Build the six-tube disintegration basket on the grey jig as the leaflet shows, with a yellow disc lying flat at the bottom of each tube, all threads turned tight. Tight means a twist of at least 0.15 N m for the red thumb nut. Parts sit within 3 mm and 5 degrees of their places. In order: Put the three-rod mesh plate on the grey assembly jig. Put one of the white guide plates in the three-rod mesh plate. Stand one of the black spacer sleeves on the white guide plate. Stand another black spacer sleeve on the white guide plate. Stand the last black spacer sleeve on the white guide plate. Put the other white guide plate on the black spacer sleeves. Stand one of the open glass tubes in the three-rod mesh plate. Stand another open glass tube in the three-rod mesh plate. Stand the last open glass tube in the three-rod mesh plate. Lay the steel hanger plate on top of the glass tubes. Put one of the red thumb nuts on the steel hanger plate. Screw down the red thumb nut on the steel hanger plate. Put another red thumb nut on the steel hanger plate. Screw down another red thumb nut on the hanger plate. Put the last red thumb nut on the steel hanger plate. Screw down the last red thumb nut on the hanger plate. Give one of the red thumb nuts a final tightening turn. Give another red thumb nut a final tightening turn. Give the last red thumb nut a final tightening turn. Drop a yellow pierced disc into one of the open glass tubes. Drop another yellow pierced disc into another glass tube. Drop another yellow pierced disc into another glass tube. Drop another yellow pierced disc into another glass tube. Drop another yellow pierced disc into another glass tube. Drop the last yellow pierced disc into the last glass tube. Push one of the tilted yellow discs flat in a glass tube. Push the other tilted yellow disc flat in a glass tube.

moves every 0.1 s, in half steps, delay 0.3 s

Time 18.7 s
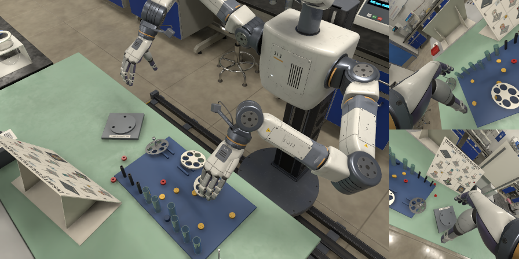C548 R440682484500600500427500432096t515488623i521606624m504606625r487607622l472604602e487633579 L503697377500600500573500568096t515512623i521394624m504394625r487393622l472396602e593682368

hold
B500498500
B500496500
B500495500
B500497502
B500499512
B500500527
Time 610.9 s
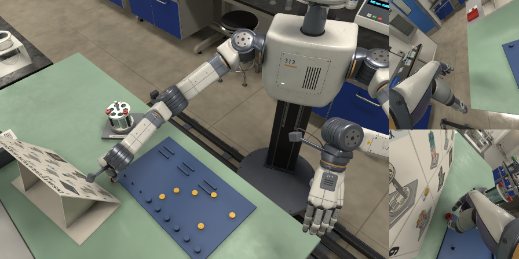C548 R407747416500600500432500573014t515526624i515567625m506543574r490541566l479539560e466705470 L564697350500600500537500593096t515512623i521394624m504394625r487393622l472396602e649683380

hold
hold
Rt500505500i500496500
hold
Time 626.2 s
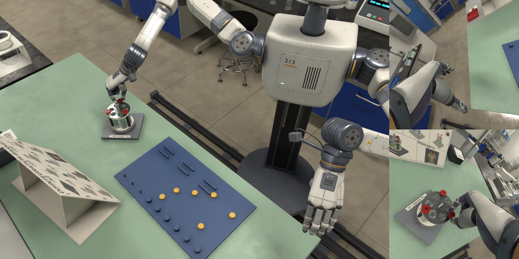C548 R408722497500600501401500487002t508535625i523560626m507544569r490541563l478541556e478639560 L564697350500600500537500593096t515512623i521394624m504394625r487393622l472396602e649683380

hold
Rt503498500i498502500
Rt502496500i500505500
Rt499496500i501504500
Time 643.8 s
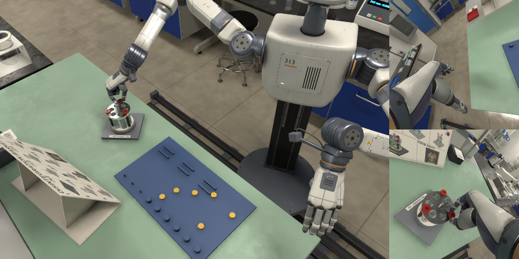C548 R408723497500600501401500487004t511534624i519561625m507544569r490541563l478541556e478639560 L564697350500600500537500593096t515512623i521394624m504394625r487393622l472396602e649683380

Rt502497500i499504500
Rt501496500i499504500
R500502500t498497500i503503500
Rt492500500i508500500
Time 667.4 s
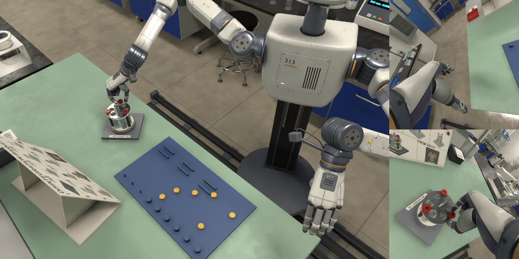C548 R408723497500600501401500487015t515526624i515568625m506544574r490540566l479539560e478639560 L564697350500600500537500593096t515512623i521394624m504394625r487393622l472396602e649683380

hold
hold
Rt500499501i500502501m500500501
Rt500491502i500511502m499501510
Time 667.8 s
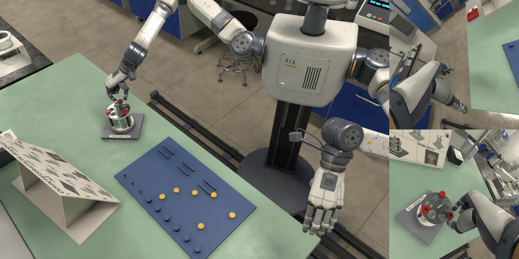C548 R408721497500600501401500487015t515526624i515568625m506544574r490540566l479539560e479638560 L564697350500600500537500593096t515512623i521394624m504394625r487393622l472396602e649683380

Rt500478502i503523502m498512534
Rt500469499i506530499m497540547
Rt500472497i505524497m499553538
Ri506514497m502546516
Rm503527501
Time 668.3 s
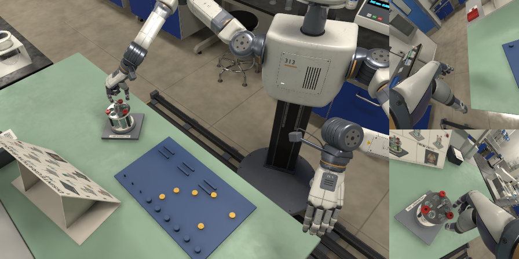C548 R408721497500600501401500487042t515510627i517586628m505549599r490540566l479539560e479638560 L564697350500600500537500593096t515512623i521394624m504394625r487393622l472396602e649683380

hold
hold
hold
hold
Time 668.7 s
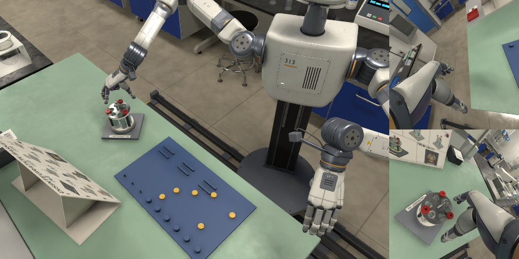C548 R408721497500600501401500487096t515488623i524604625m506604626r490540566l479539560e479638560 L564697350500600500537500593096t515512623i521394624m504394625r487393622l472396602e649683380

R500490500
R500478500
R500474500
R500478500
R500488500
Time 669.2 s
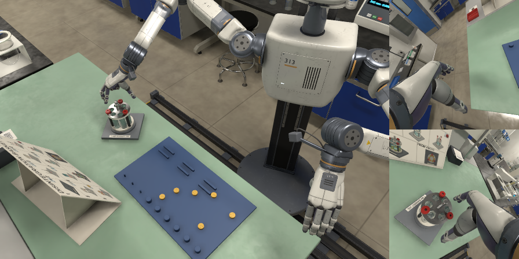C548 R408720497500600501401500487096t515488623i524604625m507606625r490540566l479539560e479638560 L564697350500600500537500593096t515512623i521394624m504394625r487393622l472396602e649683380

hold
hold
hold
hold
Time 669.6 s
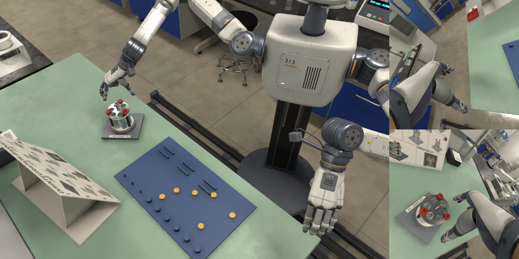C548 R408716497500600501401500487096t515488623i524604625m507606625r490540566l479539560e480637561 L564697350500600500537500593096t515512623i521394624m504394625r487393622l472396602e649683380

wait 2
R502500498 B500499500
B499498500
R504500496 B498498500
R506500496 B499497500
R508498494 B499496500
R506500490 B497495500
R508500490 B497494500
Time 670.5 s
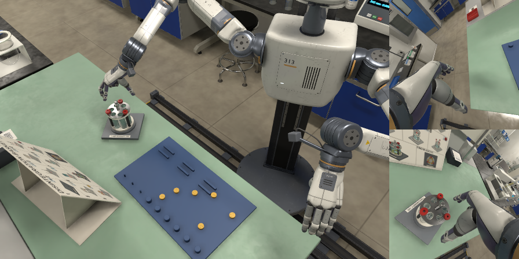C548 R408716497500600501401500487096t515488623i524604625m507606625r490540566l479539560e480637561 L563697351500600500537500593096t515512623i521394624m504394625r487393622l472396602e648683381

R512500492 B497493500
R512502488 B497493500
R511502486 B496492500
R513500485 B496491500
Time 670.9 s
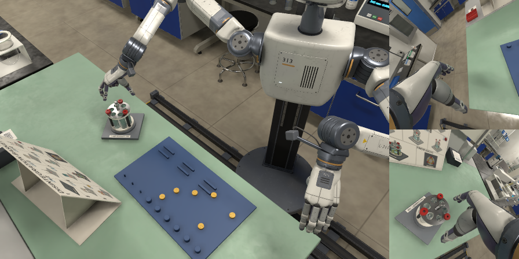C548 R408716497500600501401500487096t515488623i524604625m507606625r490540566l479539560e478637563 L562697352500600500537500593096t515512623i521394624m504394625r487393622l472396602e647683382

R515498485 B496491500
R515500483 B495490500
R517500481 B495489500
R517500481 B495489500
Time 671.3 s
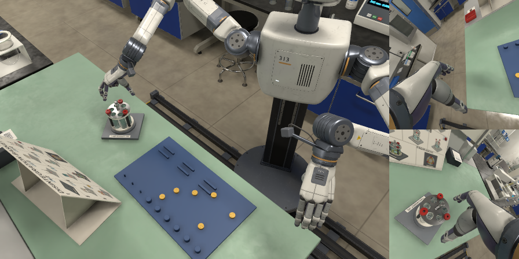C548 R408716497500600501401500487096t515488623i524604625m507606625r490540566l479539560e475637565 L559697355500600500537500593096t515512623i521394624m504394625r487393622l472396602e644683385

R517502479 B494489500
R519500477 B494488500
R521500479 B494487500
R521502477 B494486500
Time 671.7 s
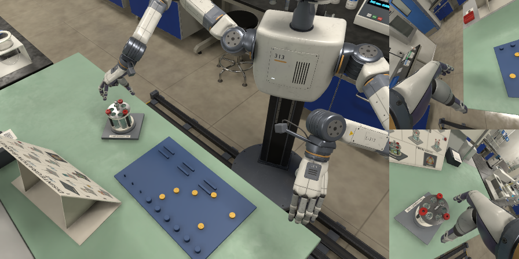C548 R408716497500600501401500487096t515488623i524604625m507606625r490540566l479539560e470637569 L555697359500600500537500593096t515512623i521394624m504394625r487393622l472396602e640683390

R521500477 B494486500
R521500475 B493486500
R523500475 B493486500
R525500475 B493485500
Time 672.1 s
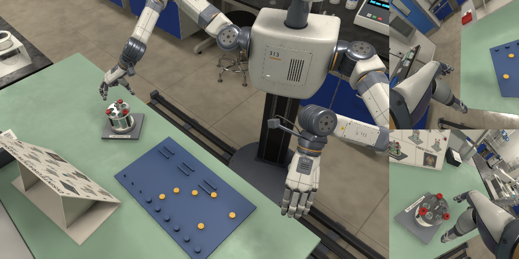C548 R408716497500600501401500487096t515488623i524604625m507606625r490540566l479539560e465638571 L552697363500600500537500593096t515512623i521394624m504394625r487393622l472396602e637683393

R523502473 B493485500
R523500473 B493484500
R525500473 B493484500
R525500473 B492484500
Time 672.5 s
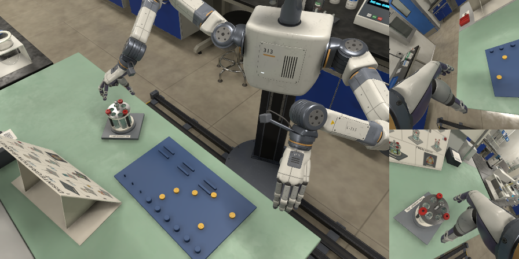C548 R408716497500600501401500487096t515488623i524604625m507606625r490540566l479539560e459639575 L547697368500600500537500593096t515512623i521394624m504394625r487393622l472396602e632683398

R525500473 B492484500
R527500471 B493484500
R525500471 B493484500
R525502471 B492484499
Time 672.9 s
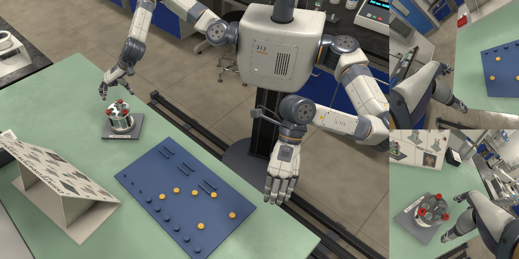C548 R407716498500600501401500487096t515488623i524604625m507606625r490540566l479539560e451641578 L542697373500600500537500593096t515512623i521394624m504394625r487393622l472396602e627683404

R527500473 B492484499
R527500475 B493484500
R525500473 B493484500
R525502471 B492484500
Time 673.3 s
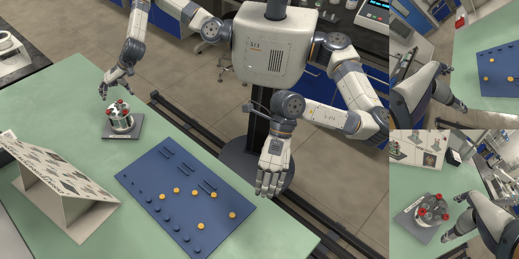C548 R407716497500600501401500487096t515488623i524604625m507606625r490540566l479539560e443644581 L537697379500600500537500593096t515512623i521394624m504394625r487393622l472396602e622683409

R525500471 B492484500
R525498475 B493484500
R523500475 B493485500
R521502473 B493485500
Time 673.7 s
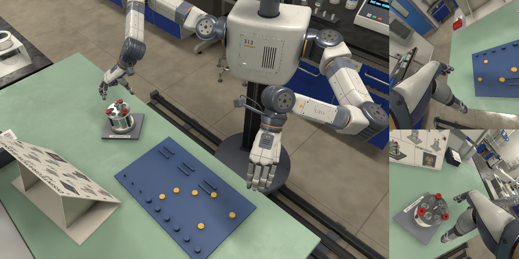C548 R407716498500600501401500487096t515488623i524604625m507606625r490540566l479539560e434649583 L532697384500600500537500593096t515512623i521394624m504394625r487393622l472396602e617683414

R523500473 B494485500
R523500475 B494486500
R521502477 B493487500
R521500479 B494487500
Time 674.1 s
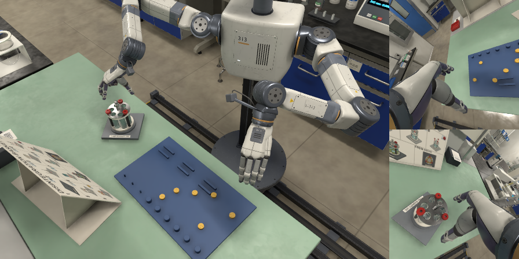C548 R407716498500600501401500487096t515488623i524604625m507606625r490540566l479539560e425655584 L527697390500600500537500593096t515512623i521394624m504394625r487393622l472396602e612683420

R521500479 B495487500
R517500477 B494488500
R517502479 B494489500
R517498483 B495489500
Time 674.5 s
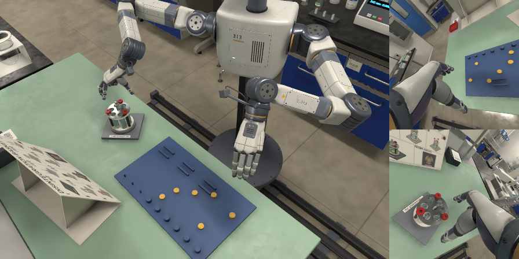C548 R407716498500600501401500487096t515488623i524604625m507606625r490540566l479539560e417662584 L522697394500600500537500593096t515512623i521394624m504394625r487393622l472396602e607683424

R517500483 B496490500
R515500481 B496490500
R515502483 B496491500
R513500485 B496492500
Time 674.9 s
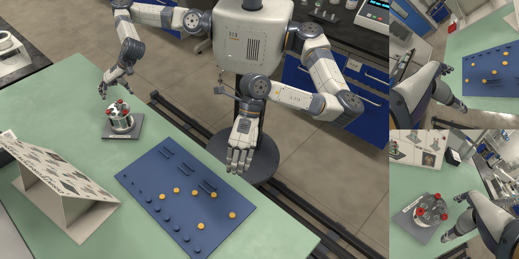C548 R407716498500600501401500487096t515488623i524604625m507606625r490540566l479539560e411670582 L519697398500600500537500593096t515512623i521394624m504394625r487393622l472396602e604683428

R514500487 B496493500
R512500488 B497493500
R510500490 B497494500
R506502490 B497495500
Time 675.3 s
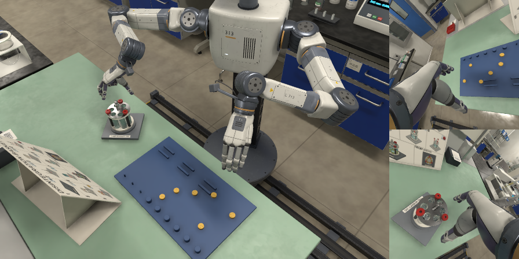C548 R406716498500600501401500487096t515488623i524604625m507606625r490540566l479539560e406678580 L515697402500600500537500593096t515512623i521394624m504394625r487393622l472396602e600683432

R508500494 B498495500
R506500494 B499496500
R504500496 B499497500
R502500496
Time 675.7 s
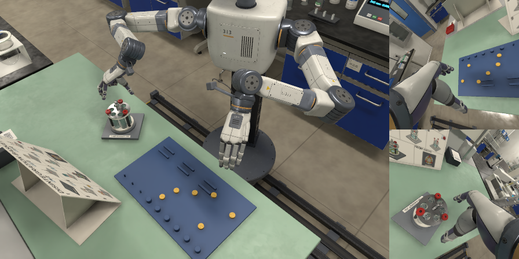C548 R406716498500600501401500487096t515488623i524604625m507606625r490540566l479539560e404681579 L514697403500600500537500593096t515512623i521394624m504394625r487393622l472396602e599683434

hold
R510500490
R513500483 B499500498
R511500482500498500500 B499500496
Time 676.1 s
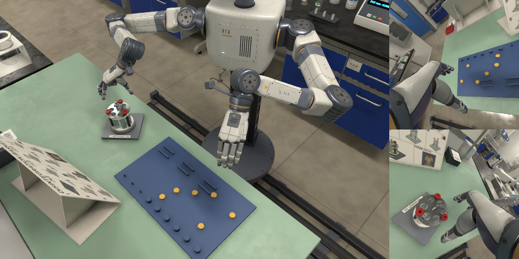C548 R406716498500600501401500487096t515488623i524604625m507606625r490540566l479539560e403683578 L513697404500600500537500593096t515512623i521394624m504394625r487393622l472396602e598683434

R507500486 B500499494
R505500486500496500500 B501500493
R507502480500496500500 B500500491
R511500476500494500500 B500500489
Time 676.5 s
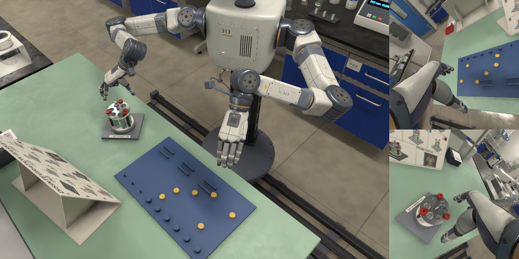C548 R408716497500600501401500487096t515488623i524604625m507606625r490540566l479539560e403687575 L512697405500600500538500593096t515512623i521394624m504394625r487393622l472396602e597683434

R515500473500494500500e497510472 B500500487
R513500470500494500500e495502470 B500500485
R515500465500494500500e495496464 B500500483
R517500463500492500500e495498466 B500500482
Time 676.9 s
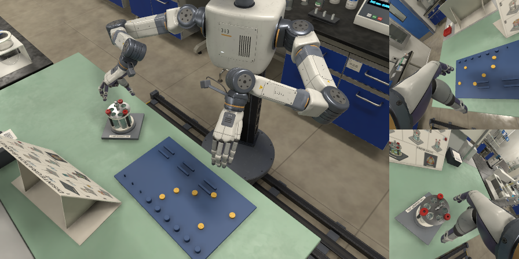C548 R408716497500600501401500487096t515488623i524604625m507606625r490540566l479539560e403690574 L508697405500600500540500592096t515512623i521394624m504394625r487393622l472396602e594683433

R517500461500490500500e497500462 B500500481
R518500457500490500500e496502458 B500500480
R520500455500490500500e498504452 B500500478
R522500453498490500500e498500454 B500500477
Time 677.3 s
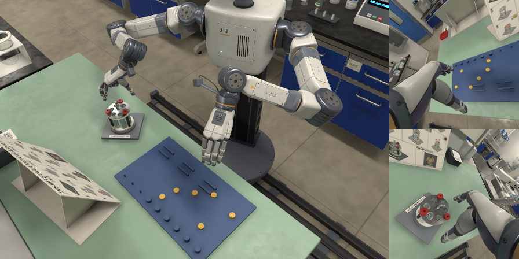C548 R408716497500600501401500487096t515488623i524604625m507606625r490540566l479539560e403690574 L501697407500600500545500589096t515512623i521394624m504394625r487393622l472396602e588683431

R522500453498490500500e498502456 B500500477
R522500451500490500500e498502452 B500500476
R522500449500490500500e500506448 B500500475
R522500449500490500500e500506450 B500500475
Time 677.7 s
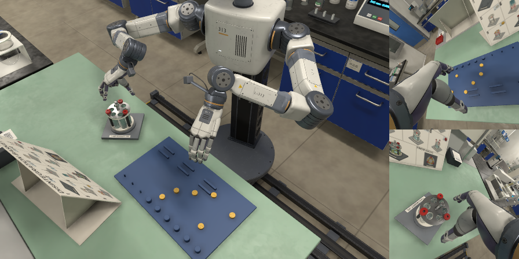C548 R408716497500600501401500486096t515488623i524604625m507606625r490540566l479539560e404690574 L491697410500600500550500586096t515512623i521394624m504394625r487393622l472396602e580683428

R522500449500490500500e500506452 B500500476
R524500449500488500500 B500500476
R524500451500488500500 B500500476
R524500451500490500500 B500500475
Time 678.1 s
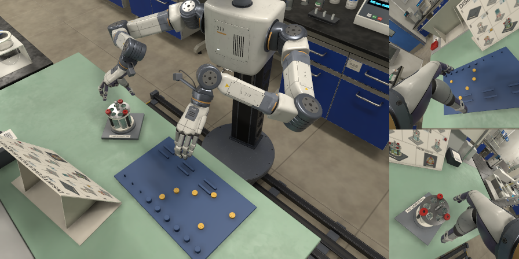C548 R408716497500600501401500487096t515488623i524604625m507606625r490540566l479539560e405691575 L481697414500600500556500583096t515512623i521394624m504394625r487393622l472396602e571683426

R522500451500490500500 B500500476
R520500453498490500500 B500500477
R520500455498490500500 B500500478
R520500457500492500500 B500500479
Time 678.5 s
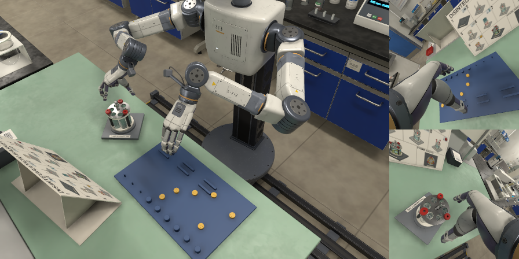C548 R408716497500600501401500487096t515488623i524604625m507606625r490540566l479539560e406692575 L471697419500600500562500578096t515512623i521394624m504394625r487393622l472396602e561683424

R519500459500492500500 B500500481
R517500463500492500500 B500500482
R515500465500492500500 B500500483
R515500467500492500500 B500500484
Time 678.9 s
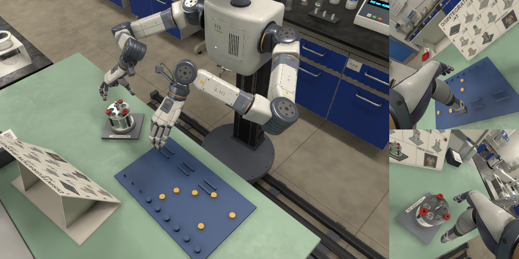C548 R408716497500600501401500487096t515488623i524604625m507606625r490540566l479539560e408694575 L462697424500600500567500574096t515512623i521394624m504394625r487393622l472396602e553683423

R513500472500494500500 B500500486
R511500476500496500500 B500500488
R509500480500496500500e499494486 B500500490
R507500484 B500500492
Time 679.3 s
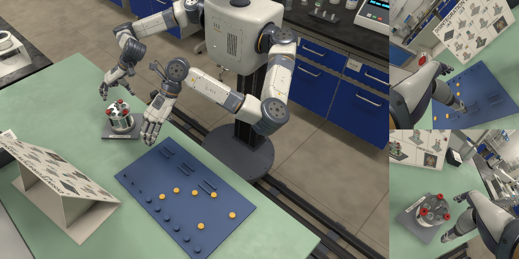C548 R408716497500600501401500486096t515488623i524604625m507606625r490540566l479539560e410694575 L456697429500600500571500571096t515512623i521394624m504394625r487393622l472396602e546683423

R506500488 B500500494
R504500492500498500500 B500500496
hold
hold
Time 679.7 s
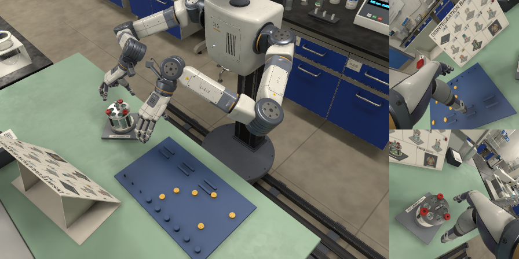C548 R408716497500600501401500487096t515488623i524604625m507606625r490540566l479539560e411693576 L452697431500600500573500568096t515512623i521394624m504394625r487393622l472396602e542683423

hold
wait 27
L496506508508498508500
L493514518519496517500
L487526530529494527500
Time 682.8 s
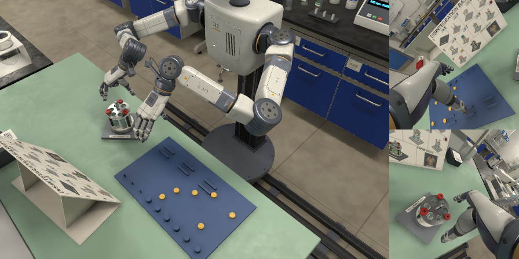C548 R408716497500600501401500487096t515488623i524604625m507606625r490540566l479539560e411693576 L451697432500600500573500568096t515512623i521394624m504394625r487393622l472396602e541683423

L485532539535492535500
L482538543540492541500
L482538545542492543500
L482538547542492543500
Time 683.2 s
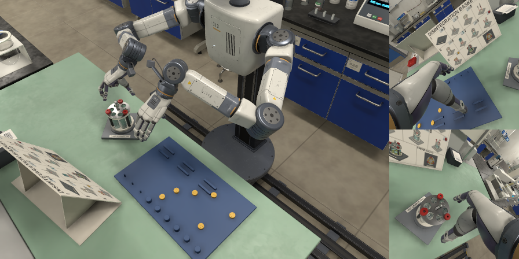C548 R408716497500600501401500487096t515488623i524604625m507606625r490540566l479539560e411693576 L449700437487598513572500570096t515512623i521394624m504394625r487393622l472396602e543688423

L482540547542492545500
L482542549540490545500e547586532
L482542549540490545500
L480542549538492545500
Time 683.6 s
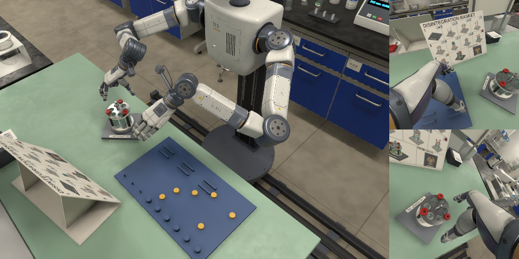C548 R408716497500600501401500487096t515488623i524604625m507606625r490540566l479539560e411693576 L444707447460584537567500574096t515512623i521394624m504394625r487393622l472396602e551703426

L478544551538492547500
L478544549538492547500
L476546549536490547500
L468548549527492537500
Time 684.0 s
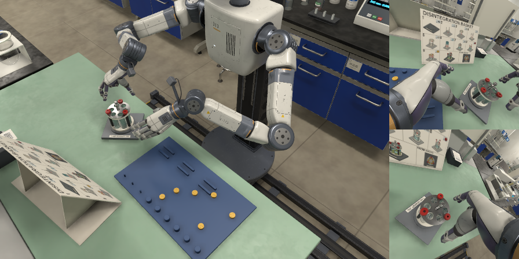C548 R408716497500600501401500487096t515488623i524604625m507606625r490540566l479539560e411693576 L439714457436556552563500578096t515512623i521394624m504394625r487393622l472396602e559720433

L458548552519494525500
L446550550511496514500
L440552548504498506500
L442544544
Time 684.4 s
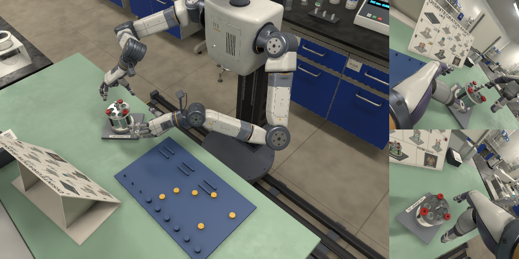C548 R408716497500600501401500487096t515488623i524604625m507606625r490540566l479539560e411693576 L433721466422524557559500581096t515512623i521394624m504394625r487393622l472396602e563739451

L447534538e453510538
L453522534
L455514532
L457510532
